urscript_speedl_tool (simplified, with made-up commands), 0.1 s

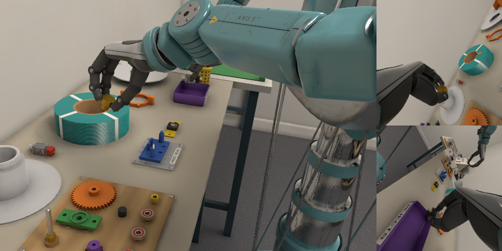R 47 360 1012, -36 93 12, -32 0 -95, 9, tips 16 27 124, 18 58 126, 7 45 63. L -114 252 559, -37 93 7, 74 34 -57, 18, tips 15 -29 124, 21 -63 125, 4 -62 125. Base. Camera 450, 4 46 88, 100 -9 0

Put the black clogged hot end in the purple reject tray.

right: speedl(in_tool([0.009, -0.070, 0.039, 0.00, 0.00, 0.00]), a=5)
right: rq_move(255)
right: set_thumb([0.000, 0.000, 0.000])
right: set_index([0.000, 0.000, 0.000])
right: set_middle([0.000, 0.000, 0.000])
left: speedl(in_tool([0.000, 0.000, 0.000, 0.00, 0.00, 0.00]), a=5)
left: rq_move(246)
left: set_thumb([0.000, 0.000, 0.000])
left: set_index([0.000, 0.000, 0.000])
left: set_middle([0.000, 0.000, 0.000])
set_base([0.000, 0.000, 0.00])
